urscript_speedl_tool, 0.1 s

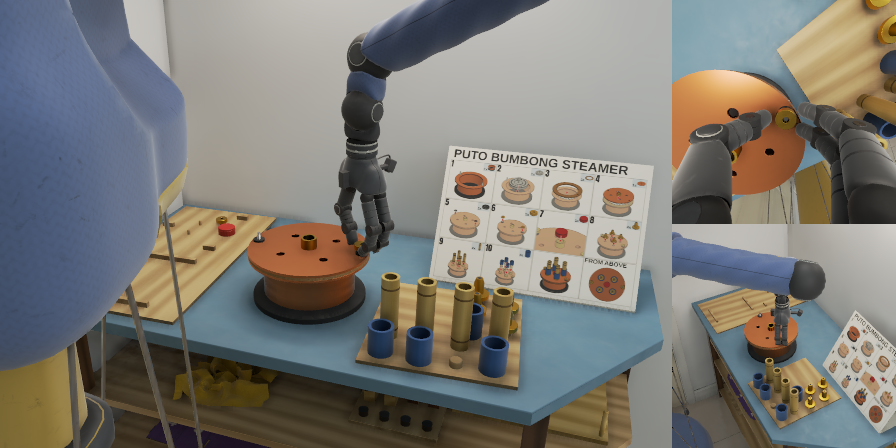R 51 555 1184, 1 100 0, 58 0 -82, 33, tips 0 -28 177, 15 27 178, -15 27 178. Base. Camera 696, 0 40 92, 100 0 0

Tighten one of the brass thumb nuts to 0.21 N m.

speedl(in_tool([-0.016, -0.002, 0.008, 0.08, -0.01, -1.84]), a=5)
rq_move(199)
set_thumb([0.000, 0.000, 0.000])
set_index([0.000, 0.000, 0.000])
set_middle([0.000, 0.000, 0.000])
set_base([0.000, 0.000, 0.00])
